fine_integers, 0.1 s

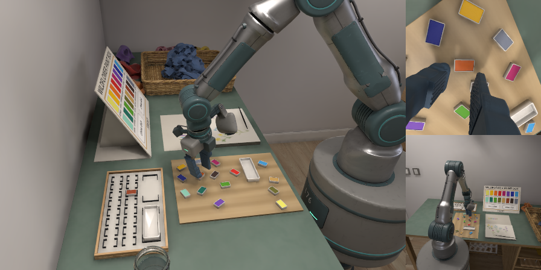R 494 -111 56, -17 -15 -97, -75 -62 23, 31. Base. Camera 651 634 671, -16 -82 -55, -98 17 4
49417,-11148,5578,26463,-12425,-1377,3107,0,0,0

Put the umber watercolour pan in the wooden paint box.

45834,-12004,4990,27019,-10858,-1267,3107,1,13,1
